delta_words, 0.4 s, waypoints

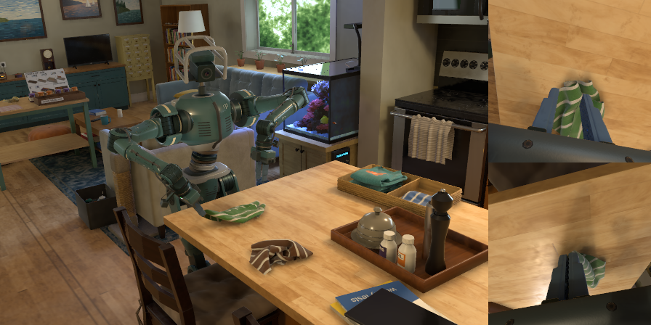R -196 770 1639, 41 86 30, -60 1 80, 2. L 36 729 1868, -12 99 -9, 58 0 -81, 30. Base. Camera 843, -2 33 94, 100 5 0

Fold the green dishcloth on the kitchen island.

R left 1 down 1 near 1 tipaway 0 close 2 L left 1 down 1 near 1 tipaway 0 B500500500
